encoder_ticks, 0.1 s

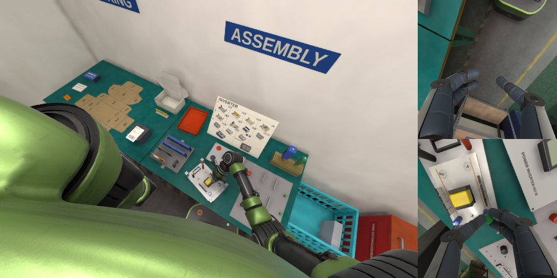R joints -37 3 81 38 -96 72, 336 55 97, 0 -1 -100, 82 -58 1, 3, tips 0 -10 146, 12 10 147, -12 10 147. L joints 75 10 81 -37 -108 -68, 125 635 150, 0 0 -100, -97 -23 0, 29, tips 0 24 145, 12 -22 146, -12 -22 146. Torso joints 810. Base. Camera 93 26 1015, 45 17 -87, 36 -93 0
1626,2078,2970,2477,952,2872,3,0,-10,146,12,10,147,-12,10,147,2904,2160,2970,1631,816,1269,29,0,24,145,12,-22,146,-12,-22,146,810,0,0,2048

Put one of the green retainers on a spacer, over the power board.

1563,2191,2826,2477,978,2845,0,0,-6,144,12,7,146,-12,5,146,2905,2160,2971,1631,816,1269,30,0,24,146,12,-23,146,-12,-23,146,810,0,0,2048
